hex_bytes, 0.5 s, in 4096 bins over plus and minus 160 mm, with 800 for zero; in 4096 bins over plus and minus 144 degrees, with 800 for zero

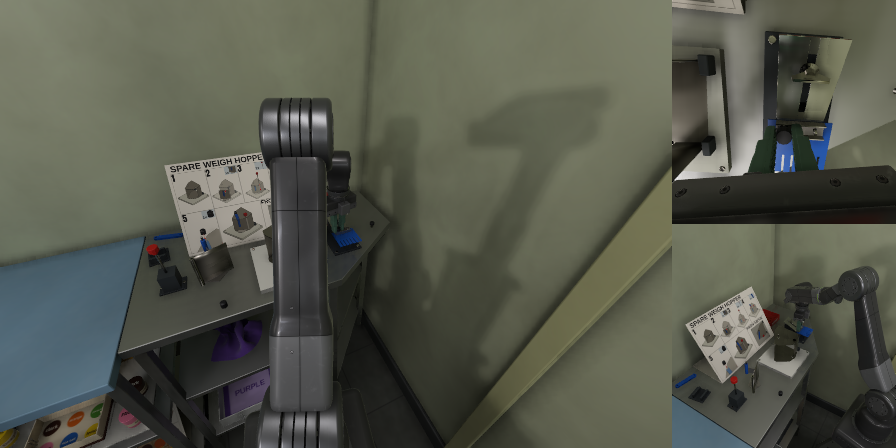R 6 523 698, 0 100 0, 84 0 54, 17. Base. Camera 601, 0 59 81, 100 0 0

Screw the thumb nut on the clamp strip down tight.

7FD7FC8097FF8018CFB69800800800
